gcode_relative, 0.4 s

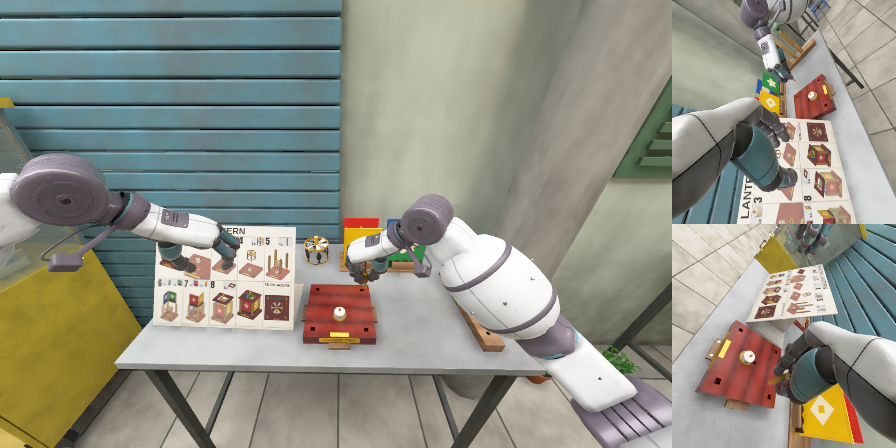R 715 -81 170, 31 -9 -95, 27 96 0, 5, tips 21 44 153, 35 69 155, 8 70 154. L 641 288 271, 37 14 -92, -36 93 0, 50, tips 21 -23 153, 34 -93 155, 9 -94 155. Base. Head 0 29. Camera 242 0 588, 88 0 -48, 0 -100 0

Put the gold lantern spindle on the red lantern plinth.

T1 G91 G1 X6.8 Y61.4 Z-39.7 A0.0 B0.0 C0.0 S0.0
T1 M100 (thumb) 0.3 2.6 -0.5
T1 M100 (index) -0.4 -1.0 -0.2
T1 M100 (middle) 0.0 -1.0 -0.2
T2 G91 G1 X0.0 Y0.0 Z0.0 A0.0 B0.0 C0.0 S50.6
